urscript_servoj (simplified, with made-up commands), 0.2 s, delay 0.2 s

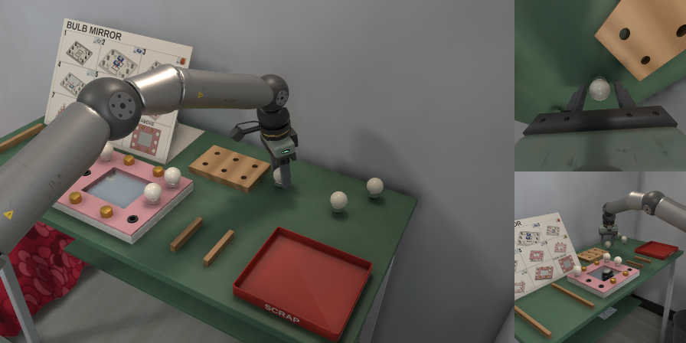R joints -1 65 -31 48 25 63 21, 759 -163 39, 13 -12 -98, 68 73 0, 53. Torso joints 417. Base. Camera -82 -535 702, 72 37 -58, 48 -88 3
servoj([-0.0093, 1.1394, -0.5346, 0.8392, 0.4388, 1.1008, 0.3724])
rq_move(133)
set_torso([0.417])
set_base([0.000, 0.000, 0.0000])

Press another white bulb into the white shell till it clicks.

servoj([-0.0094, 1.1386, -0.5349, 0.8392, 0.4386, 1.1018, 0.3726])
rq_move(198)
